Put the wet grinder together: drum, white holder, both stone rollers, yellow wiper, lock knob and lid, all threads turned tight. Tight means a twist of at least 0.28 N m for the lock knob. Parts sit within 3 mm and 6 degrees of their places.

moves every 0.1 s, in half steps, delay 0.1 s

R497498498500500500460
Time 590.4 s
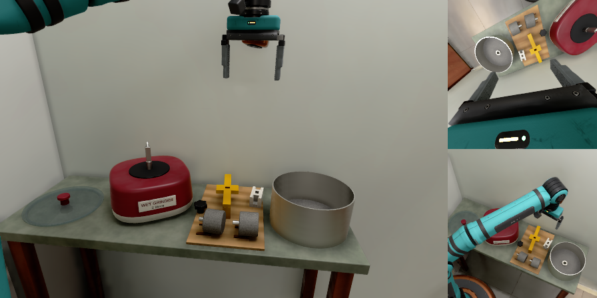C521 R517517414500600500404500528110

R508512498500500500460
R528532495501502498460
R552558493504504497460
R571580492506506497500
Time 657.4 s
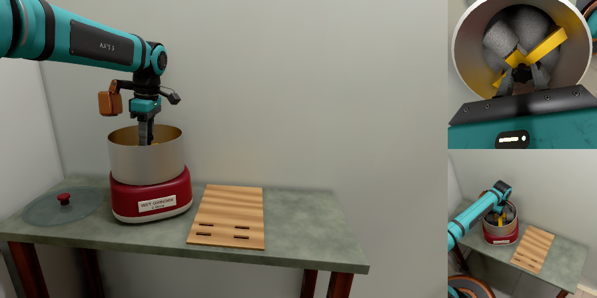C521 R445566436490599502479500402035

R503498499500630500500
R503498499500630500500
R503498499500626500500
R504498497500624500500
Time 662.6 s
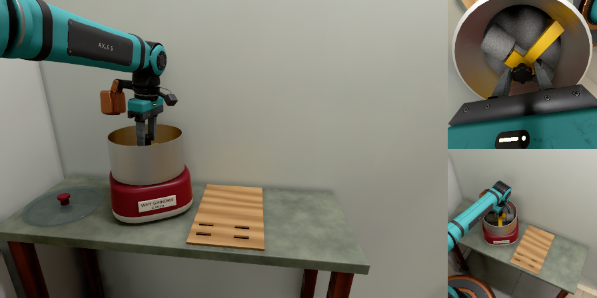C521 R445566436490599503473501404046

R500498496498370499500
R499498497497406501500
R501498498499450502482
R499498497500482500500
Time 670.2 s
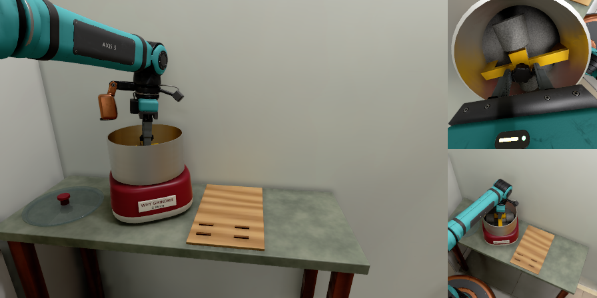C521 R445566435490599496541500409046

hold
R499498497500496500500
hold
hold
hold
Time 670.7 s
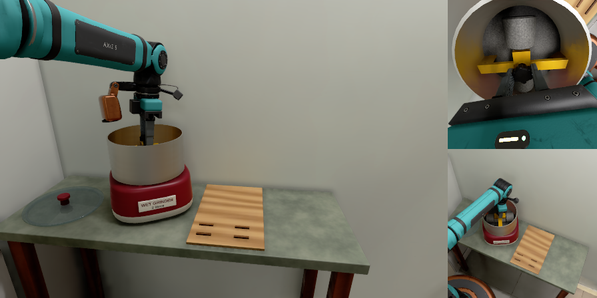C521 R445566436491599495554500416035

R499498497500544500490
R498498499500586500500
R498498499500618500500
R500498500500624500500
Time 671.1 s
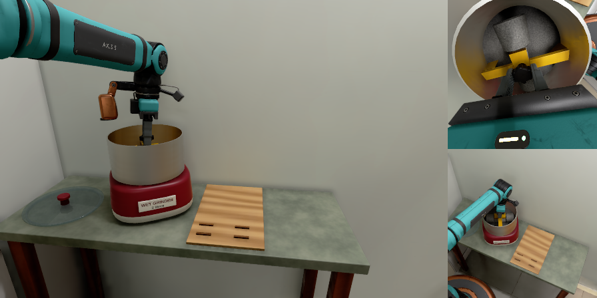C521 R445566436490599498525500403035

R500498500500626500500
R500498500500626500500
R500496500500626500500
R500496500500624500500
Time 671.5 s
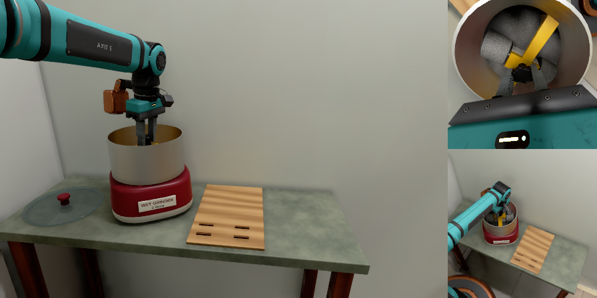C521 R445566436491599505450500414035

R502496501500624500500
R502496501500624500500
R503496499500626500500
R503496499500626500500
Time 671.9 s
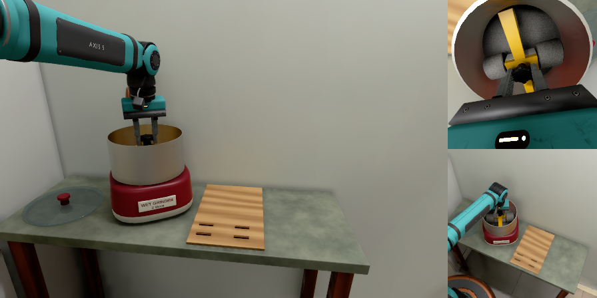C521 R446566436497599510404500473035

R503496499500626500500
R503496499500624500500
R503496499500624500500
R504496497500624500500
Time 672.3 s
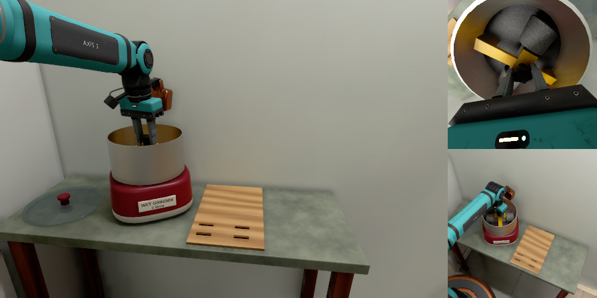C521 R446566436505599509412500548035

R504496497500624500500
R502496497500626500500
R502496497500626500500
R502496497500626500500
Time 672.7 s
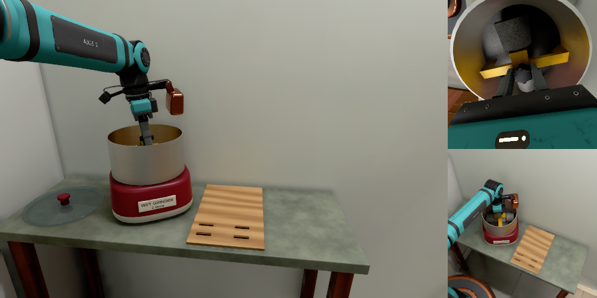C521 R446566436510599503471500596035

R502496497500624500500
R502496497500624500500
R502496497500624500500
R500496496501624498500
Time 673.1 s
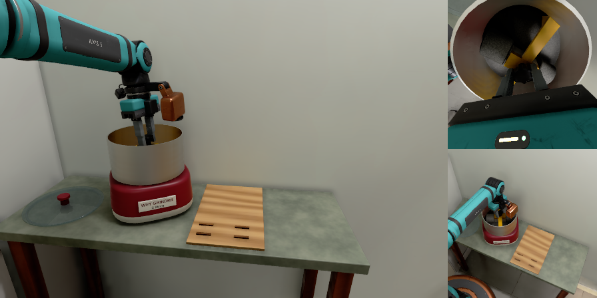C521 R446566436509599495546501589035

R500496496501626498500
R500496496500622500500
R500496496500608500500
R500496496500586500500
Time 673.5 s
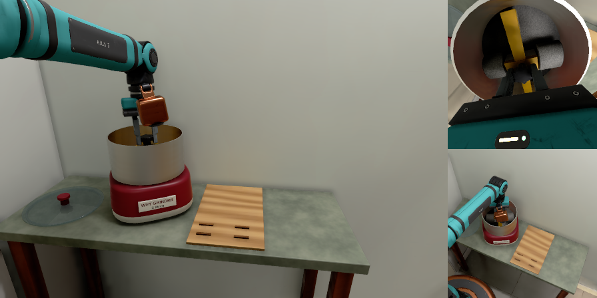C521 R446566435503599490595501532035

R500496496500556500500
R502496497500528500511
hold
hold
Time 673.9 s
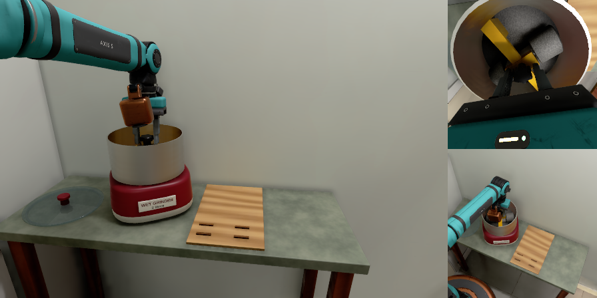C521 R446566435499599490600501500046

R498498499
R498498499500492500500
R499498497501452498500
R501498498501406498500
R501498498500374500500
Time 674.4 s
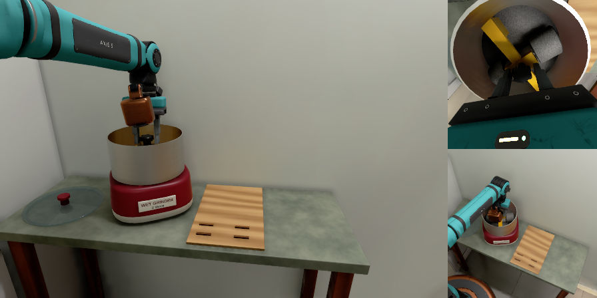C521 R446566435500599490600500508046

R502496501500366500500
R502498501500364500500
R503496499501366498500
R500498500501366498500
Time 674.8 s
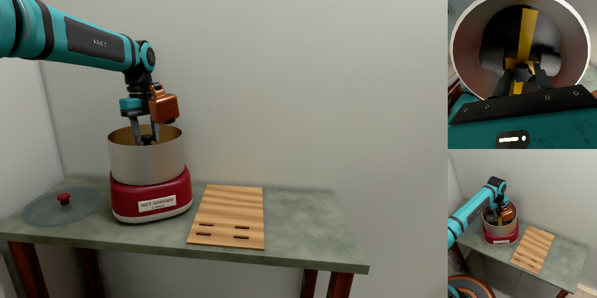C521 R446566436507599493564501577046

R500498500500370500500
R500498500500370500500
R500498500500372500500
R498496499502372501500
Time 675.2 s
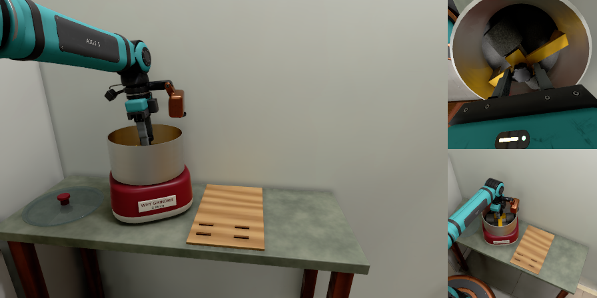C521 R446566436510599500488501599046

R497498501502374501500
R498498499502376501500
R498498499502378501500
R498498499502378501500
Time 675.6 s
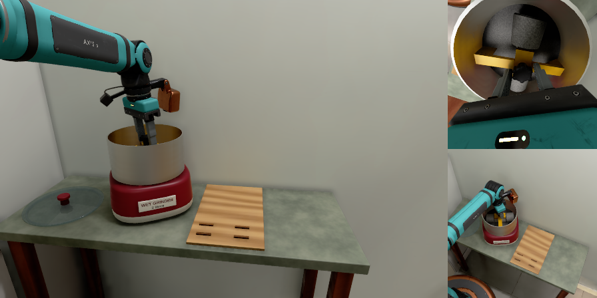C521 R446566436506600508421500561046

R498498499502378501500
R498498499500378500500
R498498499500376500500
R497498498500374500500
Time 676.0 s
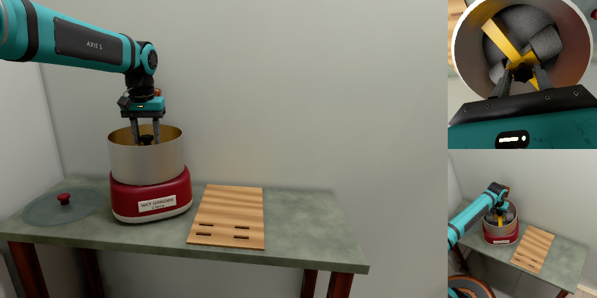C521 R446566436499599510400500490046

R497498496502372501500
R497496496502372501500
R498498495500372500500
R499498497500370500500
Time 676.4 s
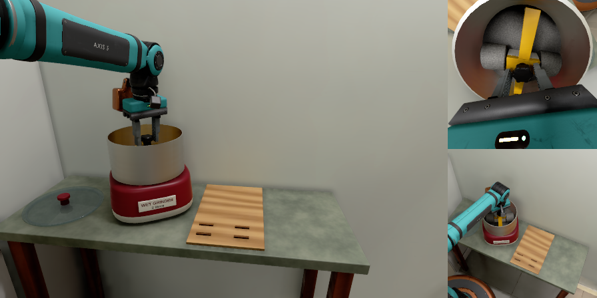C521 R445566436492599507437500423046

R499498497500368500500
R499498497500366500500
R500498496498370499500
R500498496498406499500
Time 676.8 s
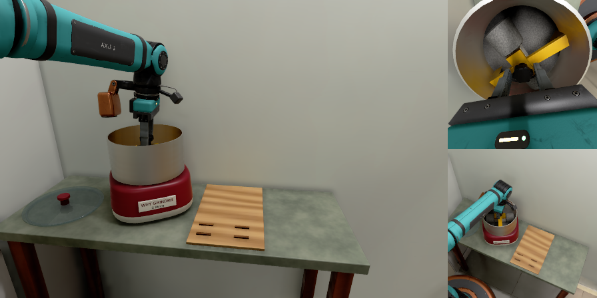C521 R445566436490599499513501401046

R499498497500450500482
hold
R499498497500496500500
hold
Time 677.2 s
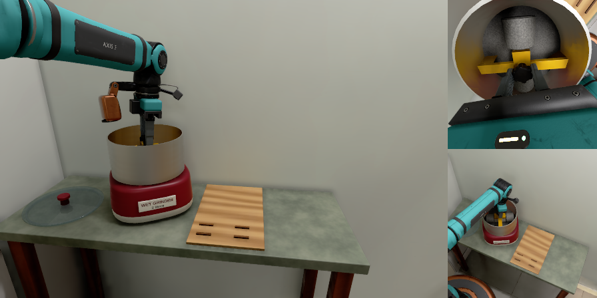C521 R445566436491599495553500415035

hold
hold
R499498497500544500490
R498498499500586500500
R500498500500616500500
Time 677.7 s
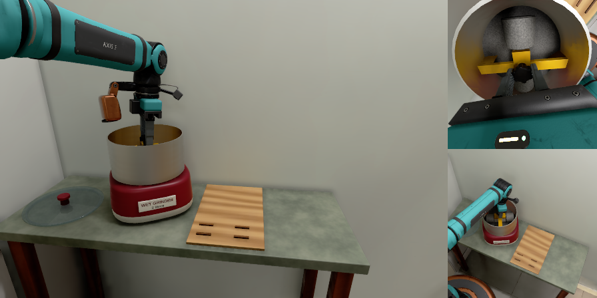C521 R445566436491599495548500412035

R500498500500624500500
R500498500500626500500
R500498500500626500500
R500498500500624500500
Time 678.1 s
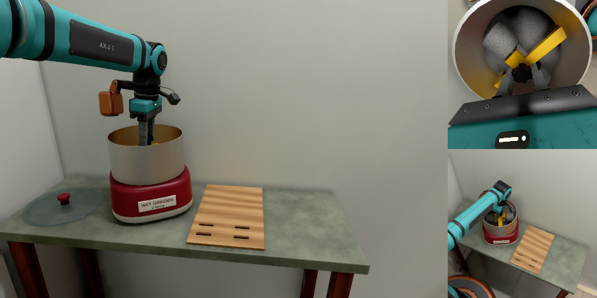C521 R445566436490599503476500403035

R502498501500624500500
R502496501500624500500
R502496501500626500500
R503496499500626500500
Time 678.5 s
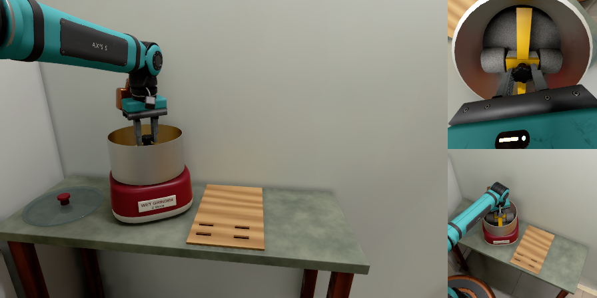C521 R446566436495599509415500447035

R503496499500624500500
R503496499502624501500
R503496499502624501500
R503496499500626500500
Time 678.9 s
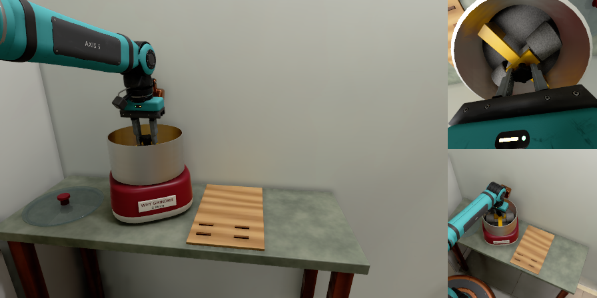C521 R446566436502599510402500521035

R504496497500624500500
R504496497500624500500
R504496497500624500500
R504496497500626500500
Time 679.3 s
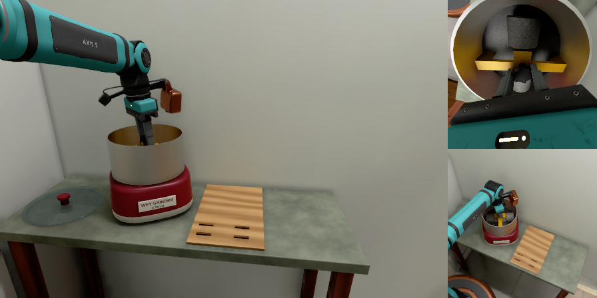C521 R446566436509599505445500583035

R502496497500626500500
R502496497501624498500
R502496497501624498500
R502496497500624500500
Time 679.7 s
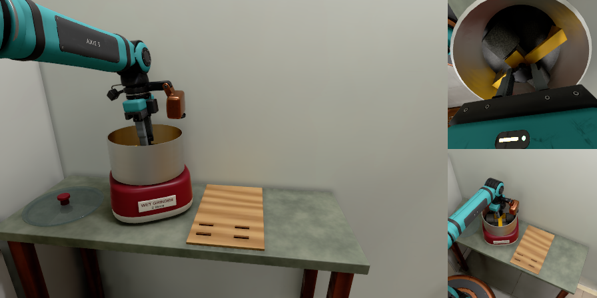C521 R446566436510599498519500598035

R502496497500624500500
R500496496500624500500
R500496496500622500500
R500496496500608500500
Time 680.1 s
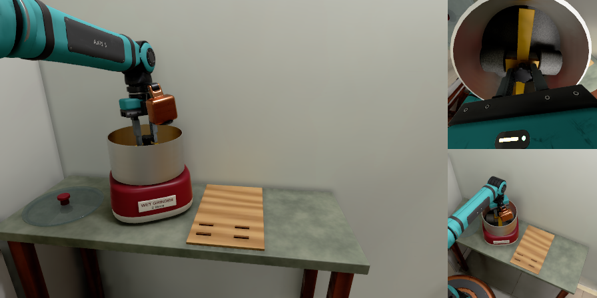C521 R446566435505599491582500557035

R500496496500588500500
R502496497500556500500
R502496497498528499511
hold
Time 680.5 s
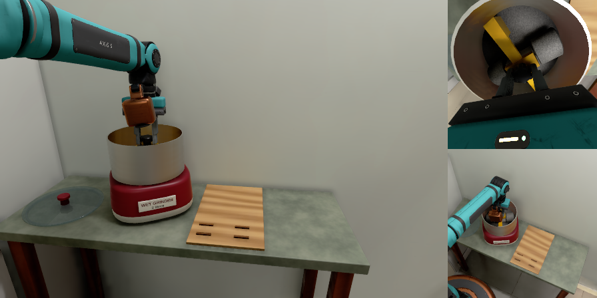C521 R446566435500599490600500504035

hold
hold
R498498499500492500500
R499498497502452501500
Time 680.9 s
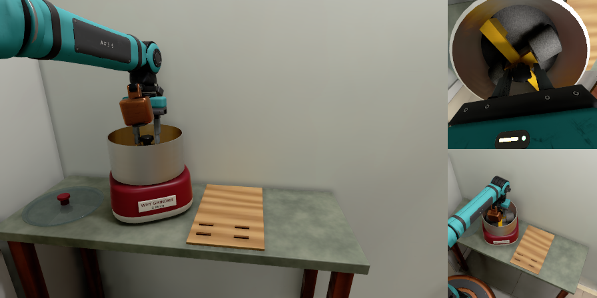C521 R446566435500599489600500500046

R501498498502406501500
R501496498500374500500
R502496501501364498500
R502498501501364498500
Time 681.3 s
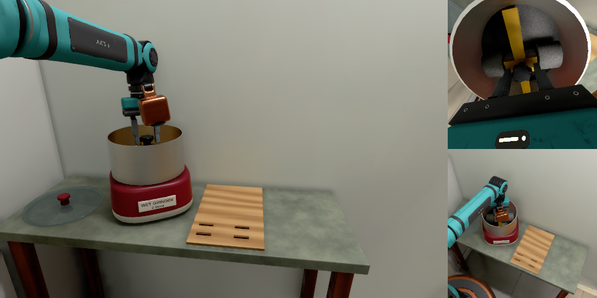C521 R446566435505599491585501553046

R503498499500366500500
R500498500500368500500
R500498500500370500500
R500498500503370499500
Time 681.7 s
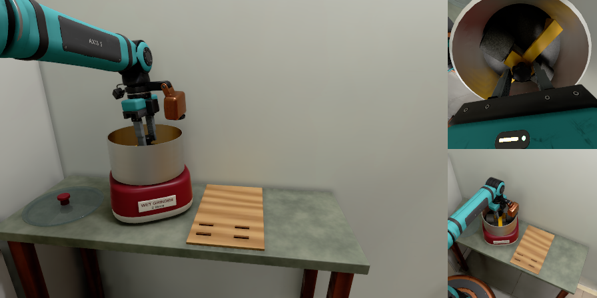C521 R446566436510599497517501598046

R500498500503372499500
R498496499502372501500
R497498501500374500500
R498498499500376500500
